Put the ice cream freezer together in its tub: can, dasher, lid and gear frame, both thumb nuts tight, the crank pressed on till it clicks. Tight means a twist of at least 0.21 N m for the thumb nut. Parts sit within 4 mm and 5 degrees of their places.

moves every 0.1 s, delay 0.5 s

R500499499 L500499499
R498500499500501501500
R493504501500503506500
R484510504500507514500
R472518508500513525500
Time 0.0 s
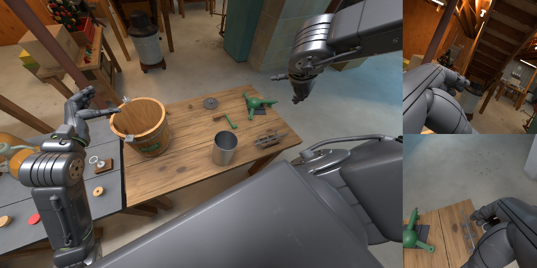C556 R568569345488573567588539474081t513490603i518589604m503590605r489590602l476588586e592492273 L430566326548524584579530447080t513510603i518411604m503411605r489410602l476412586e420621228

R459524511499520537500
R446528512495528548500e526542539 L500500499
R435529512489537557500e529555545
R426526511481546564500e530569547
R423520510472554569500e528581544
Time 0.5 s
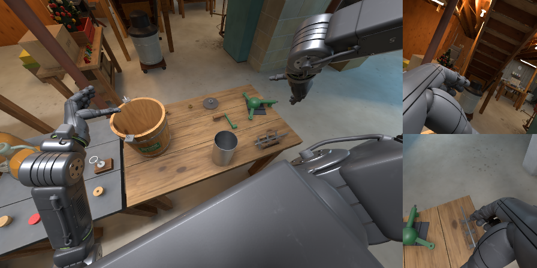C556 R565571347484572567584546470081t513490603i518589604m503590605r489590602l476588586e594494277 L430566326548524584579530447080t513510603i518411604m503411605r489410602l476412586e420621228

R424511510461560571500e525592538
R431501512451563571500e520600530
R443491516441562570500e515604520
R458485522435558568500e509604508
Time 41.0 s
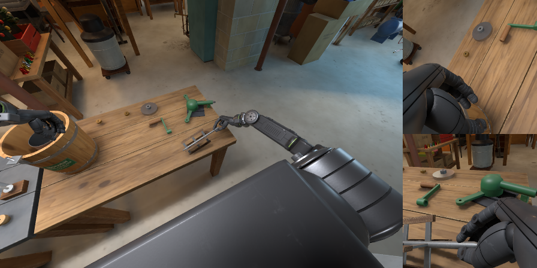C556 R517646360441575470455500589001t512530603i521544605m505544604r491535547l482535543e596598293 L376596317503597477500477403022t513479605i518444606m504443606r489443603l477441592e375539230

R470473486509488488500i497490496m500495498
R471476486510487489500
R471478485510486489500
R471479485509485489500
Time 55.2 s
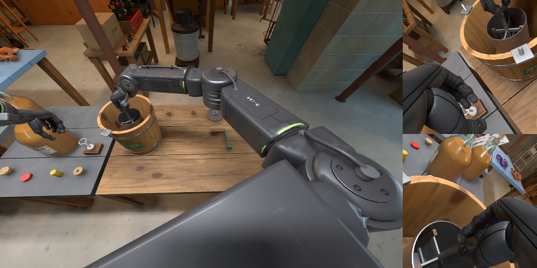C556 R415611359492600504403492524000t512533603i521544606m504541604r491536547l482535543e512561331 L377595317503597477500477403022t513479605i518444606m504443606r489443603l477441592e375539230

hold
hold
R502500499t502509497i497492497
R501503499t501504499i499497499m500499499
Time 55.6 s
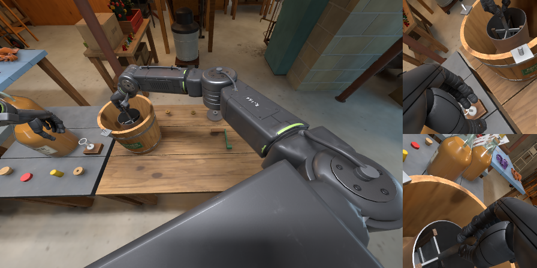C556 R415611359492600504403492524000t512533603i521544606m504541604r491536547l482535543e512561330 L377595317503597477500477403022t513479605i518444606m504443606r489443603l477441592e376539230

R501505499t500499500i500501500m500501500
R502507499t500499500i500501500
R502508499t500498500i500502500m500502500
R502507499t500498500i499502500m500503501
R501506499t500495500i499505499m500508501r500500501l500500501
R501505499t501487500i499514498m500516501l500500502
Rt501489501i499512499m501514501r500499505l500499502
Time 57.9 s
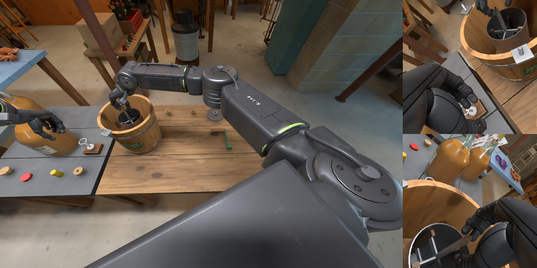C556 R415605359492600504403492524026t512520605i520559605m505559605r491534555l482533550e513558331 L377595317503597477500477403022t513479605i518444606m504443606r489443603l477441592e375539230

R552512519494519508500
R557524520494521509500e558513514
R558531520494522509500 Le501499502
R558532520494522509500
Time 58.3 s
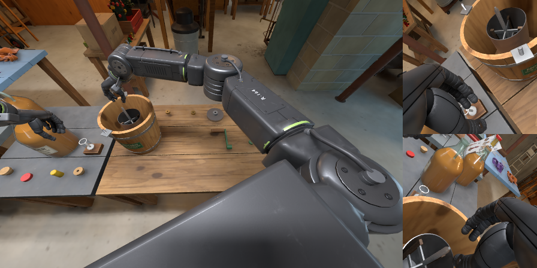C556 R416593359492600504404491526032t512518605i520562605m505562605r491534555l482533550e517552333 L377596317503597477500477403022t513479605i518444606m504443606r489443603l477441592e376539230

R558533519493522509500
R558534520493522509500
R558534520493522508500
R558533520494522508500
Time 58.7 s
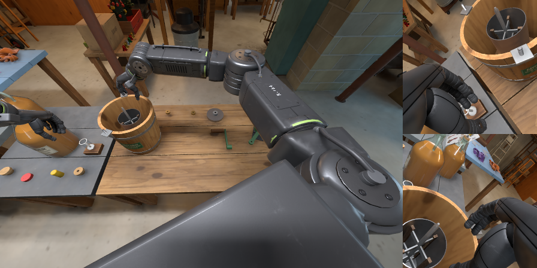C556 R431595365483599501413485546051t512507605i520571605m505571605r491534555l482533550e535554338 L377595317503597477500477403022t513479605i518444606m504443606r489443603l477441592e375539230

R558533520494523508500
R558534520494523509500
R557534520494523509500
R557534520495522509500
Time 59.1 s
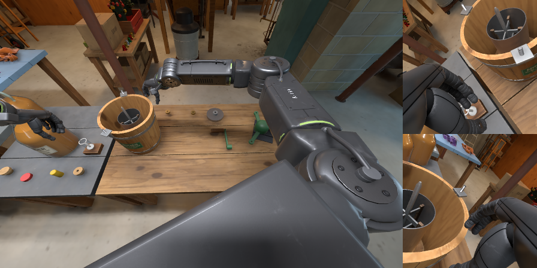C556 R449606372473596500428481567051t512507605i520571605m505571605r491534555l482533550e552561338 L376595317503597477500477403022t513479605i518444606m504443606r489443603l477441592e375538230

R557533520495522508500e531518483
R557534520495522508500e528516483
R557533519494523509500e526514483
R557534519494523509500
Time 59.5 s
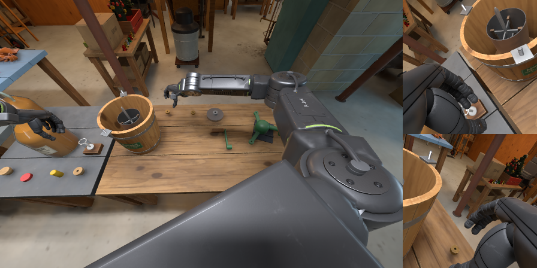C556 R467617379464593501449480584051t512507605i520571605m505571605r491534555l482533550e567570333 L376595317503597477500477403022t513479605i518444606m504443606r489443603l477441592e375538230

R557533519494523509500
R557533520495522508500
R556533519495522508500
R557534520495523508500
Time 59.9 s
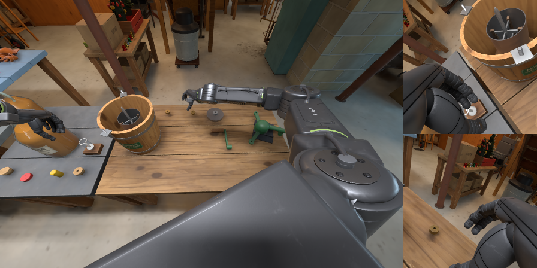C556 R484628385456590505473482595051t512507605i520571605m505571605r491534555l482533550e577575327 L376595317503597477500477403022t513479605i518444606m504443606r489443603l477441592e375538230

R556534519495523509500
R555533519495522509500
R553531517495521508500
R546527515495519507500e499510494
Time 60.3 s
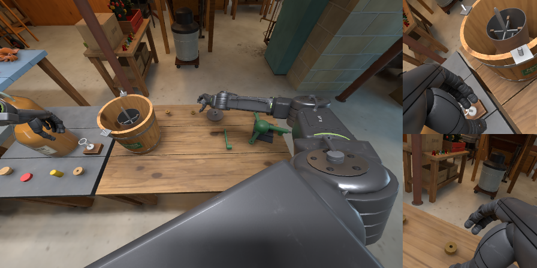C556 R502638392449586511499487599051t512507605i520571605m505571605r491534555l482533550e583580321 L376595317503597477500477403022t513479605i518444606m504443606r489443603l477441592e375538230

R536521511496515505500
R523514507498510503500
hold
R505502501
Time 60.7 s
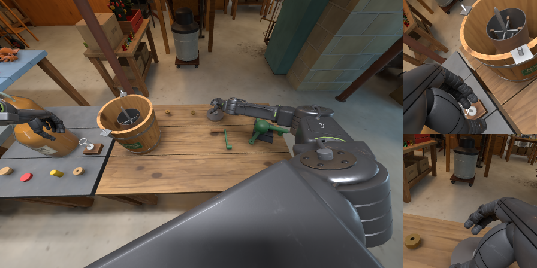C556 R519649399445581519524494597051t512507605i520571605m505571605r491534555l482533550e585585317 L376595317503597477500477403022t513479605i518444606m504443606r489443603l477441592e375538230

R502500500500501500500
hold
hold
hold
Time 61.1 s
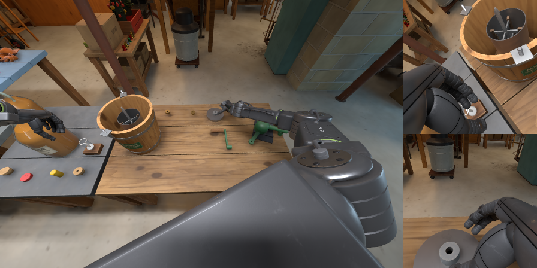C556 R530656403443579524539500592051t512507605i520571605m505571605r491534555l482533550e585587316 L376595317503597477500477403022t513479605i518444606m504443606r489443603l477441592e375538230

hold
hold
R498499499
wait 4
R496504501
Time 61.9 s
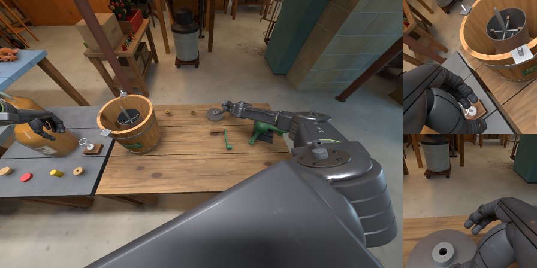C556 R531656403444579525540500591051t512507605i520571605m505571605r491534555l482533550e585587316 L376595317503597477500477403022t513479605i518444606m504443606r489443603l477441592e375538230

R492510502
R488514504
R487516504
R488516504
R489515504
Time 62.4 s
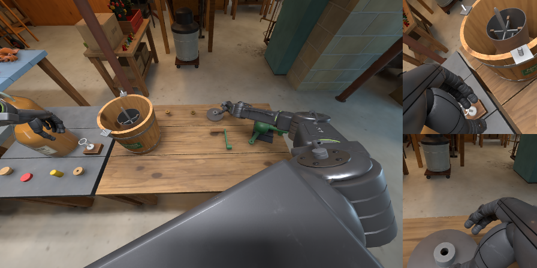C556 R531656403444579525540500591051t512507605i520571605m505571605r491534555l482533550e584588316 L376595317503597477500477403022t513479605i518444606m504443606r489443603l477441592e375538230

R490513503
R492511503
R494507501
hold
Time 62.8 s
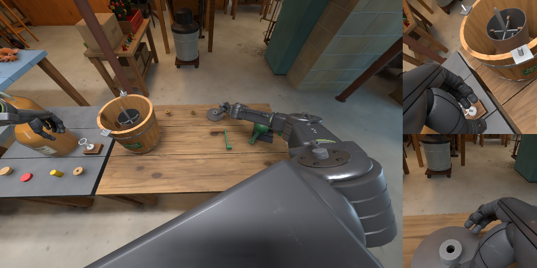C556 R527661404443579525540500592051t512507605i520571605m505571605r491534555l482533550e579592317 L376595317503597477500477403022t513479605i518444606m504443606r489443603l477441592e375538230

R499501499
hold
hold
Rt500503500i500497500m500497500
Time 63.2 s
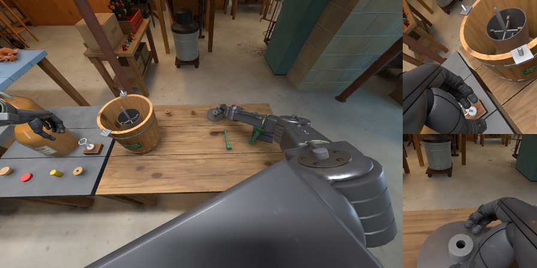C556 R524665406443579525540500592051t512507605i520571605m505571605r491534555l482533550e574595318 L376595317503597477500477403022t513479605i518444606m504443606r489443603l477441592e375538230

Rt500505500i500495500m500495500
Ri500495500
Rt500504500i500495500m499495500
Rt500504500i500495500m499495500
Rt500504500i500495500m499495500
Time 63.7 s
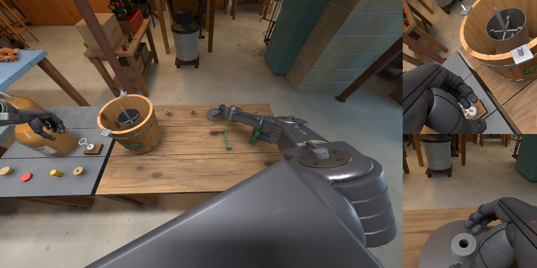C556 R523666406444579525540500591050t512508605i520570605m506570605r491534555l482533550e573595318 L376595317503597477500477403022t513479605i518444606m504443606r489443603l477441592e375538230

Rt500504500i500495500m500495500
Rt500504500i500495500m500495500
Rt500505500i500495500m500495500
Rt500505500i500497500m499495500
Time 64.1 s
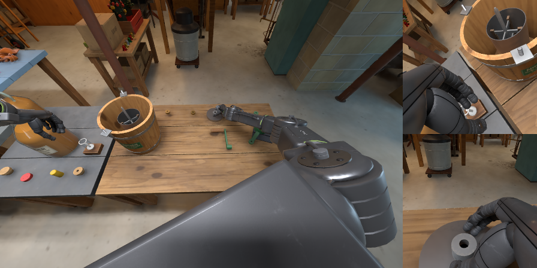C556 R523666406444579525540500591039t512513605i520563605m506566605r491534555l482533550e573595318 L376595317503597477500477403022t513479605i518444606m504443606r489443603l477441592e375538230

Rt500501500i500501500m499495500
Rm500495501
Rt500502500i499498500m499500500
Rt501511498i499494499m500497499r500500499
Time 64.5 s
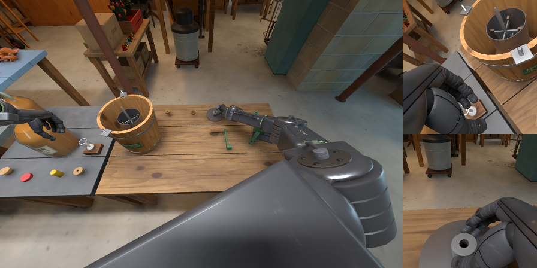C556 R523666406444579525540500591030t513518605i520558605m506561605r491534555l482533550e573595318 L376595317503597477500477403022t513479605i518444606m504443606r489443603l477441592e375538230

Rt502520495i499490498m499493497r500500498l501500498
Rt502525492i499488496m499489496r500500497
hold
Ri498488496r500500498l501500498
Ri498488497r500500498
Rr500500498l500500498
